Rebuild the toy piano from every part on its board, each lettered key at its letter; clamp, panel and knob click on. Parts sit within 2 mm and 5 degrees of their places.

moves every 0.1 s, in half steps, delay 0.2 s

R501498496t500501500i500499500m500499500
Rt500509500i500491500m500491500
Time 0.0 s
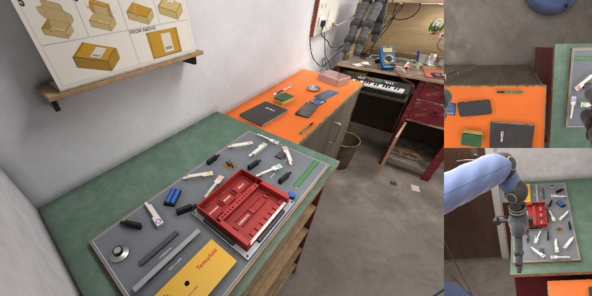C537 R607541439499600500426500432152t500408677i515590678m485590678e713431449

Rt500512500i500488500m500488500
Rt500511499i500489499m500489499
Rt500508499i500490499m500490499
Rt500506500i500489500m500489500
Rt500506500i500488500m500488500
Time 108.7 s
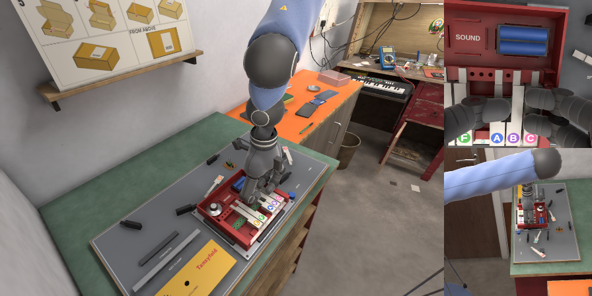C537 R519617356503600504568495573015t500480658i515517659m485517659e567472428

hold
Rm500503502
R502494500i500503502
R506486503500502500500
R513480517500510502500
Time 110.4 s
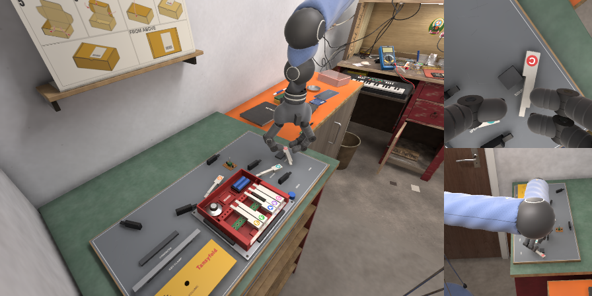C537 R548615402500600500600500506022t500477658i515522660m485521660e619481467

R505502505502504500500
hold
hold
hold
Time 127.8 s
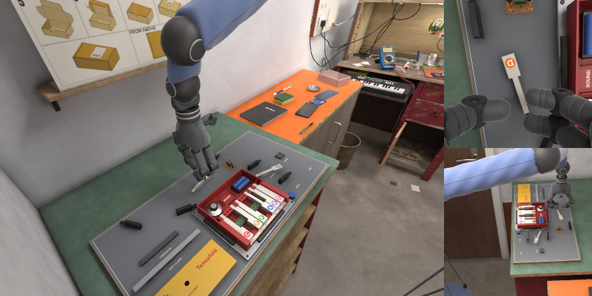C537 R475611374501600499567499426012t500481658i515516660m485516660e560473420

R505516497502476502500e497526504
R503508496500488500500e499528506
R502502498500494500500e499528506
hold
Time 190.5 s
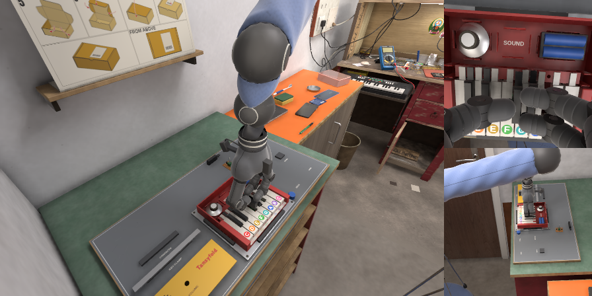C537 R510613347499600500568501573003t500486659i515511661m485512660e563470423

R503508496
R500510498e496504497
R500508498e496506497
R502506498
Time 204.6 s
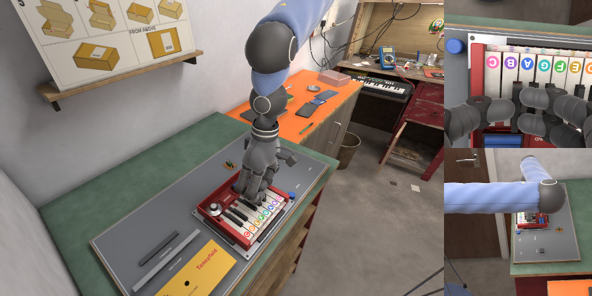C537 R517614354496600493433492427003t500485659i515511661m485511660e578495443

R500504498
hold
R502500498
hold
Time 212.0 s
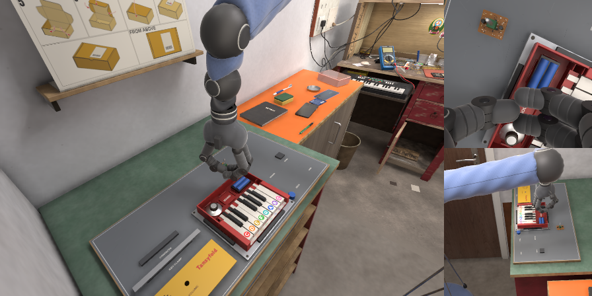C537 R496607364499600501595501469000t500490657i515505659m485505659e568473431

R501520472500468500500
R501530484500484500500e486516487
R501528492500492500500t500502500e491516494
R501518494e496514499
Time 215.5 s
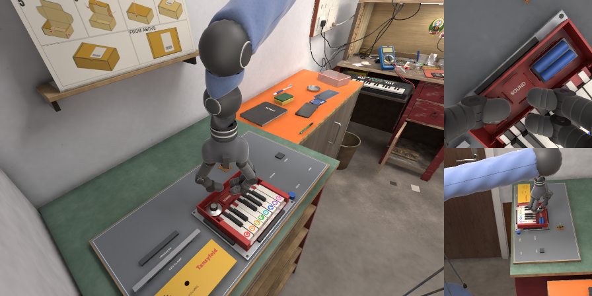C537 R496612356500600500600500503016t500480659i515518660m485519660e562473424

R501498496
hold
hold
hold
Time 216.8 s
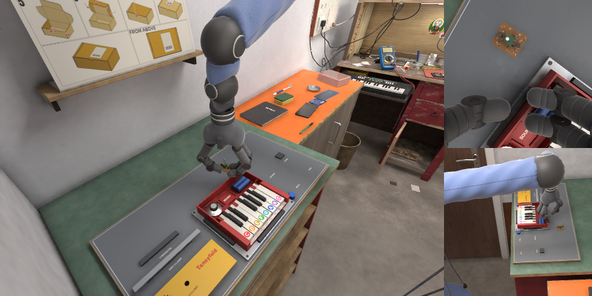C537 R495613378500600500597500476016t500480659i515518660m485519660e572476436

R497502528502512500500e506512509
R500504512e501510504
R501498506e500504502
R504500503500500500500e500506500
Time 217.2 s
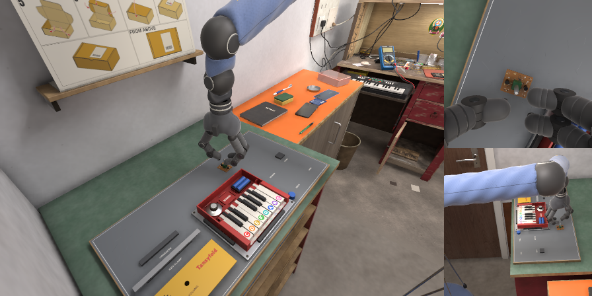C537 R494615391500600500592500460016t500480659i515518660m485519660e577478440

hold
hold
hold
hold
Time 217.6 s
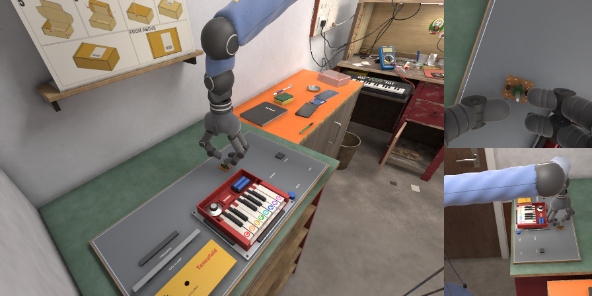C537 R495615392500600500591500460016t500480659i515518660m485519660e577478441

R499500496
R499506496
R499512496
R499514496500498500500
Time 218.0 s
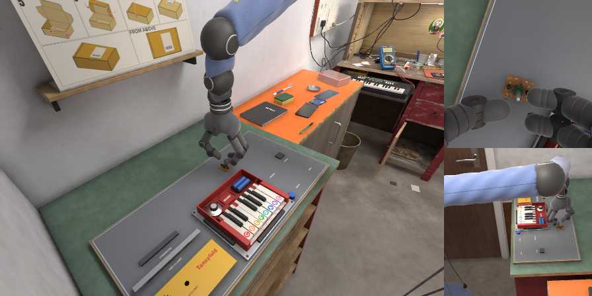C537 R494615392500600500592500460016t500480659i515518660m485519660e577478441

R501514496
R502514498
R502510498
R500504498
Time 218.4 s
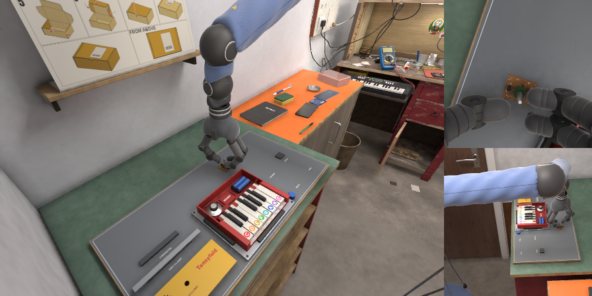C537 R494619391500600500592500461016t500480659i515518660m485519660e576480440

hold
hold
hold
R505496497t500506500i500495500m500495500
R507496497
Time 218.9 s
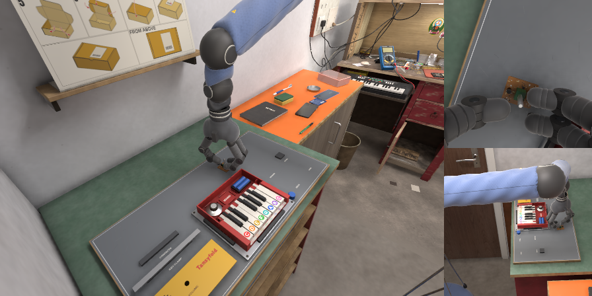C537 R494620391500600500592500461016t500480659i515518660m485519660e575481440

Rt500506500i500495500m500495500
Rt500504500i500495500m500495500
Rt500503500i500495500m500495500
Rt500503500i500495500m500495500
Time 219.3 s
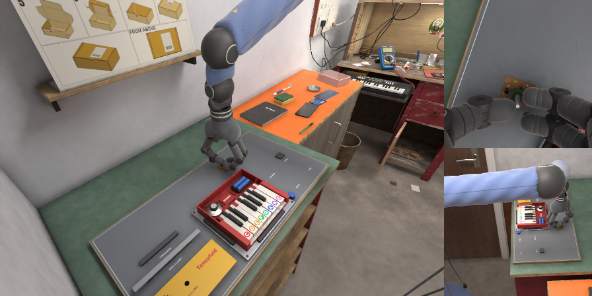C537 R494620391500600500592500461004t500487659i515513660m485513660e576481440

Rt500501500i500499500m500499500
Rt500501498i500499499m500500499
Rt500502498i500498498m500499499
Rm500499499
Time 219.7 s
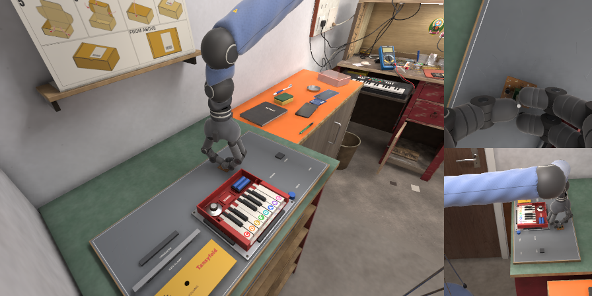C537 R494620391500600500592500461000t500489659i515510661m485509660e576481440

Rt500502499i500497499m500498500
hold
Rm500499500
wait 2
Rt500503499
hold
R503486496500498500500
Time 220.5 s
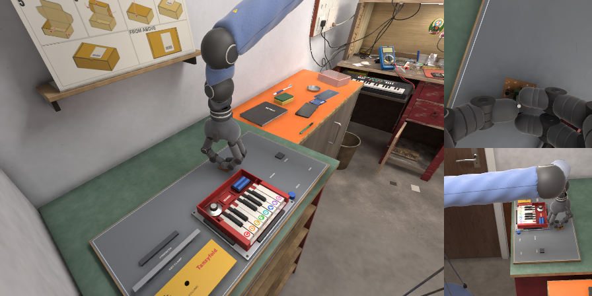C537 R494620391500600500592500461000t500489658i515510660m485507659e576481440

R501472492500492500500
R504454480500480500500i500496498m500499500
R504442464502464498500
R506448446502442498500e479452470
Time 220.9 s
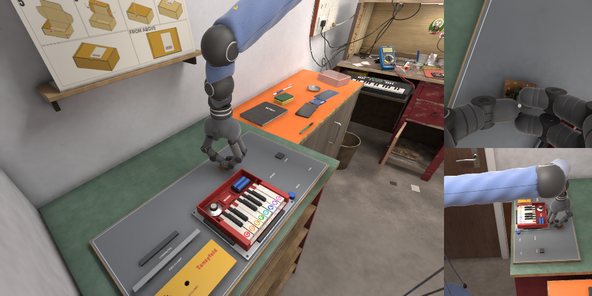C537 R494618391500600500593500463000t500490659i515510661m485507659e576480440

R506464432502426498500e469456460
R510482423502412498500e464464453
R510494419502406498500e460472448
R510498419502408498500e460474448
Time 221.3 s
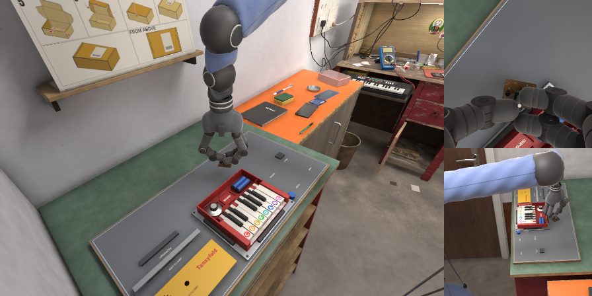C537 R495608381500600501600500501000t500490659i515510661m485507659e573470435

R510498423502414500500e464476451
R510500435502426500500
R507506450500442500500
R506518468500464500500e487526492
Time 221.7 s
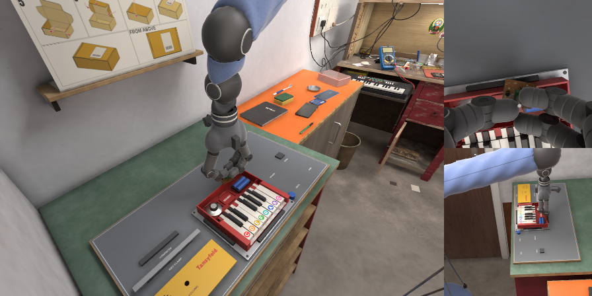C537 R497608364499600504578498563000t500490659i515510661m485507659e565463424

R503532482500480500500e492554509
R501528492e496548511
R501516496e497526506
R503508496500500502500
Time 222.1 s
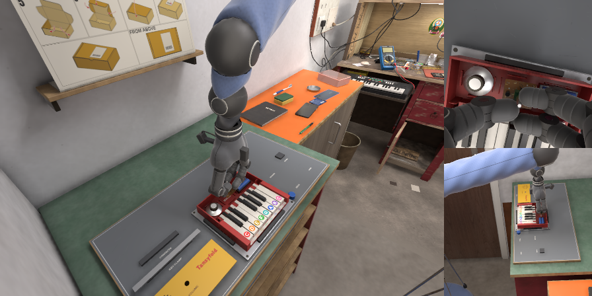C537 R498612357498600504555497583000t500490659i515510661m485507659e561467420

R503504496
hold
hold
hold
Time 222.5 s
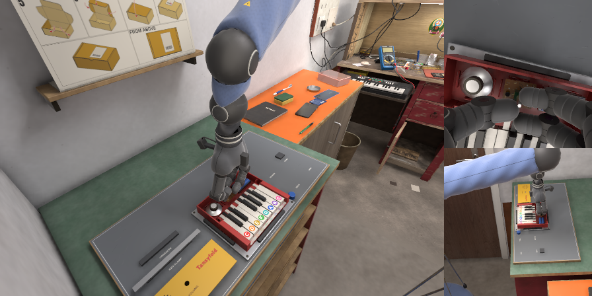C537 R498615357498600504554498584000t500490659i515510661m485507659e561470421

Ri500495497
hold
R503498496
hold
hold
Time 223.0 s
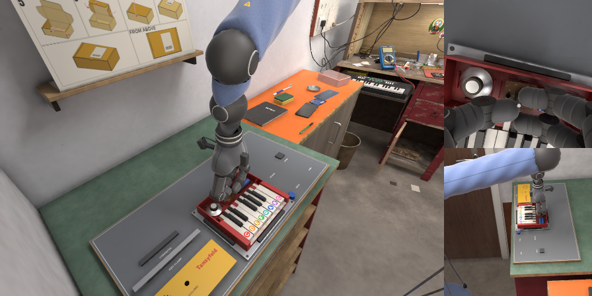C537 R498615357498600504554498584000t500490658i515509660m485507659e561470421

R500498498500502500500
R496498497493512503500
R495498495487520506500
R496500497491516505500
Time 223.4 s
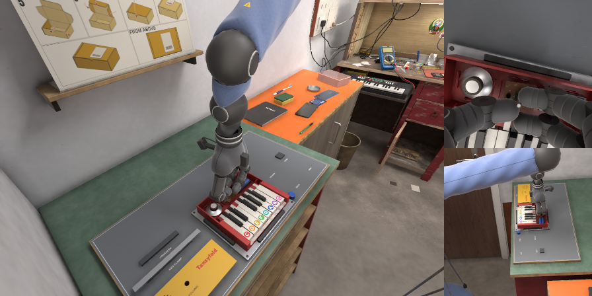C537 R498615357497600503556499583000t500490658i515509660m485507659e561470421

R498502498
R501504494
R501504496
R502504498
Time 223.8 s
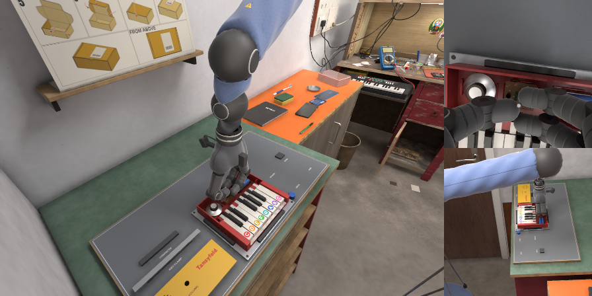C537 R496616356495600498563504578000t500490658i515509660m485507659e563473425

R502504498
hold
hold
hold
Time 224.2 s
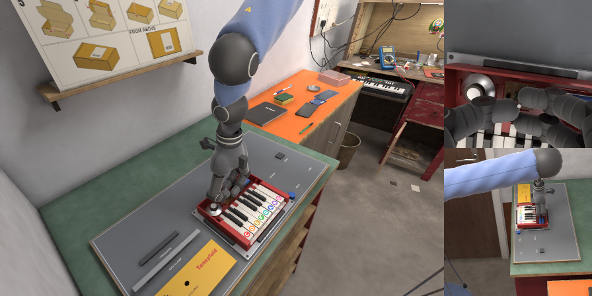C537 R497617356495600498563504578000t500490658i515509660m485507659e563474426

Rt500501500i500498499
Rt500499500i500499500
Rt500498500i500502500m500502500
Rt500497500i500503500m500503500
Rt500496500i500504500m500505500
Rt500494500i500506500m500508500
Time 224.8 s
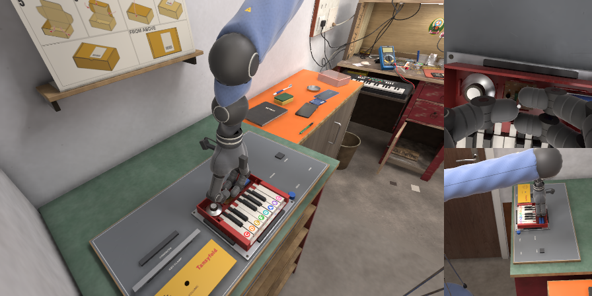C537 R497617356495600498563504578000t500489658i515510660m485507659e563474426

hold
Rm500505501
hold
hold
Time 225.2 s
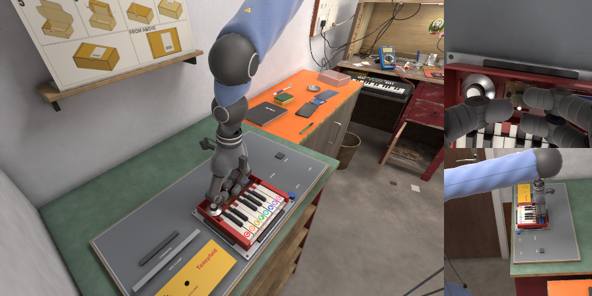C537 R497618356495600498563504578010t500483659i515516660m485514659e563474426

R500496498
R500494498
R502488498
R502482498
R502478498
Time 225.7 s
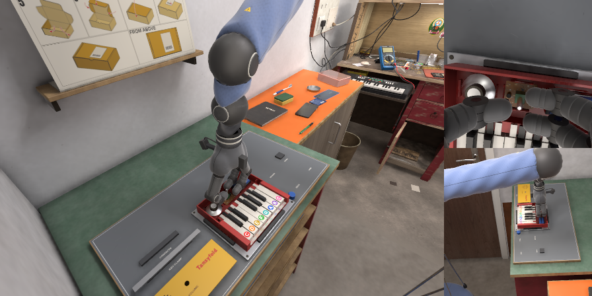C537 R496617356495600498563504578012t500482658i515517660m485516660e563474426

R500474498
R500476498
R500482498
R500490498
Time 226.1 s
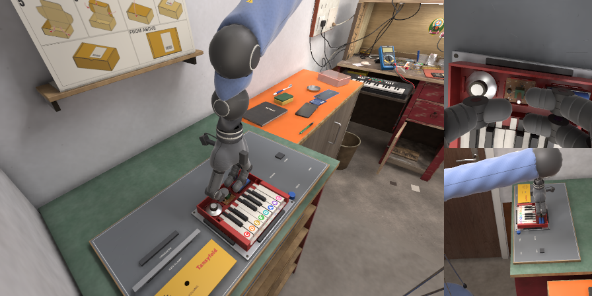C537 R497613356495600498563504578012t500482658i515517660m485516660e564472426

hold
hold
hold
R502494498t500498500i500501500m500502500
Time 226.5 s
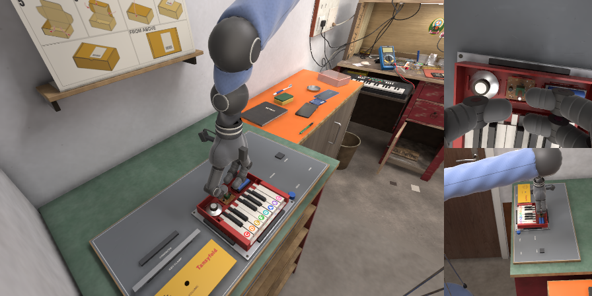C537 R497611356495600498563504578012t500482658i515517660m485516660e565471426

R500492498
R501490496t500499500m500501500
R499490494500504500500
R492492486502516500500
R484496475502528498500e476508473
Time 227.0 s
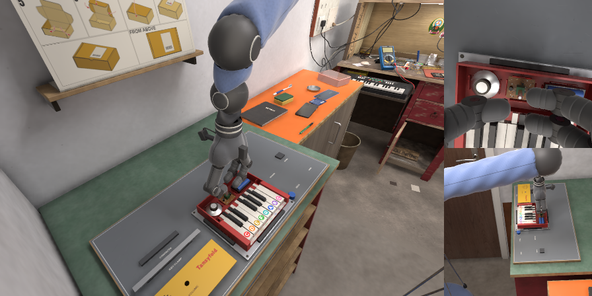C537 R496610356495600498563504577015t500480658i515518660m485518660e565470426

R473498461503546496500e463516457
R460498448503562494500e453524445
R452498439503576494500e448536438
R447496432503586494500e445542431
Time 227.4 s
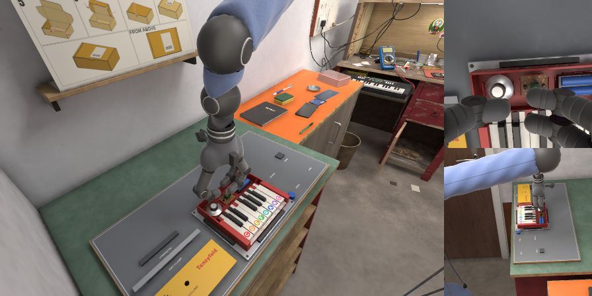C537 R492610351497600500581502558015t500481658i515518660m485518660e561471421

R448500430501588494500e450548430
R446498429501590494500e453548431
R447502432499588494500e459552436
R447504434497584495500
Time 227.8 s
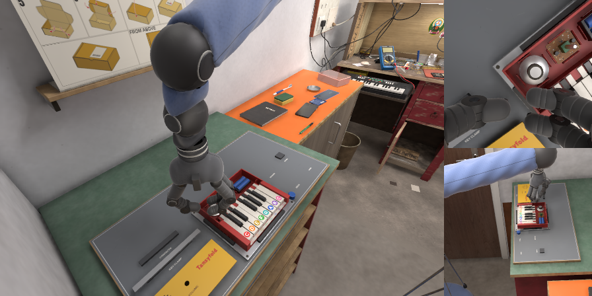C537 R481610337503600501600497500015t500481658i515518660m485518660e550478408

R458520442497574495500
R466530453498558498500
R477526469498538500500
R489516482500522500500
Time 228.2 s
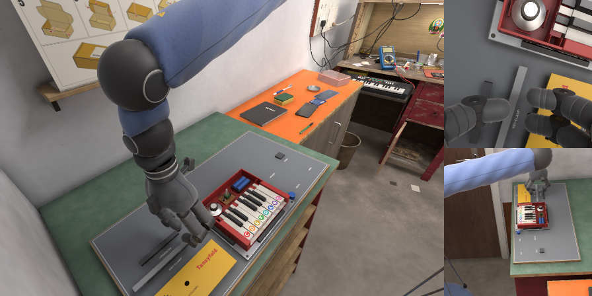C537 R470613324507600496583492445015t500481658i515518660m485518660e542489395

R495506491500510502500
R499502494500504502500
R501500496
R501498496500502500500
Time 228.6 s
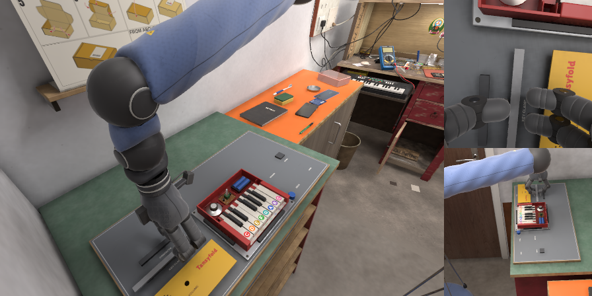C537 R467617321507600494574491434015t500481658i515518660m485518660e540495392

R500498498
hold
hold
hold
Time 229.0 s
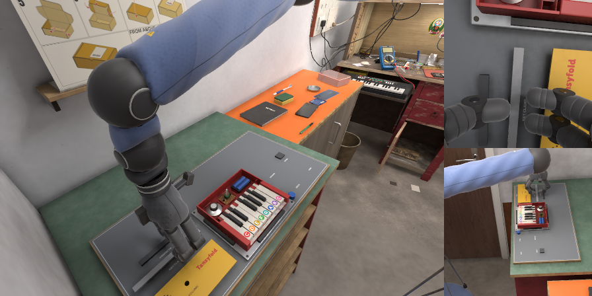C537 R467617321507600494573491433015t500481658i515518660m485518660e540496392

R502502498e497498493
R502506498500502500500
R502512498e495496491
R502516500e496496489
R502516500e495502491
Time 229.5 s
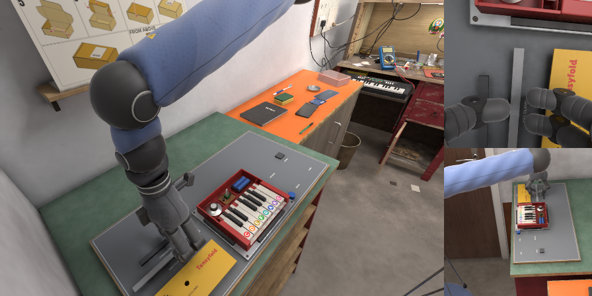C537 R467618321507600494573491432015t500481658i515518660m485518660e540495391

R502514498
R500508498
R503506496
hold
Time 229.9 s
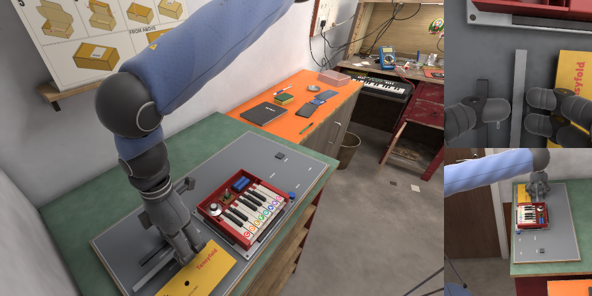C537 R467622321507600494573491432015t500481658i515518660m485518660e540494390

hold
Rt500505500i500495500m500495500
hold
Rt500505500i500495500m500495500
Rt500504500i500495500m500495500
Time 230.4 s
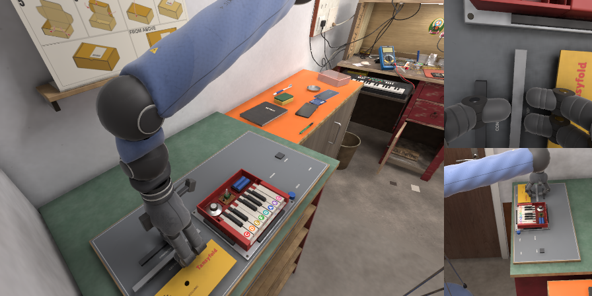C537 R467622321507600494573491432013t500482658i515517660m485517660e540495390

Rt500503500i500495500m500495500
R502500498t500500499i500499499m500499499
Rt500502497i500498497m500498497
Rt500503497i500497497m500497497
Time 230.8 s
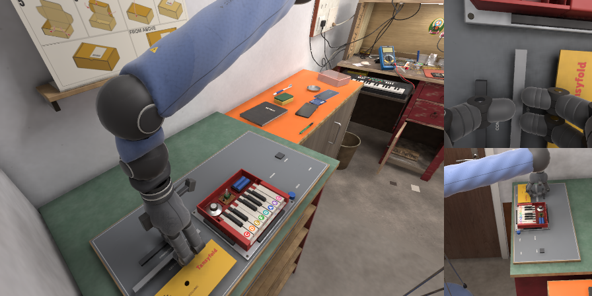C537 R467622321507600494573491432004t500485659i515513661m485513661e540495390

hold
hold
R502492498
R502482498
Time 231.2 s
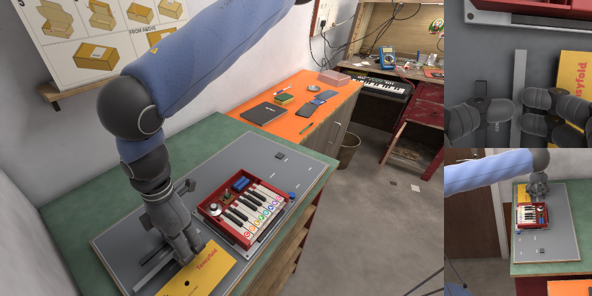C537 R468622321507600494573491432005t500485658i515513660m485513660e540495390

R508464503
R520448514
R536446529
R553458544
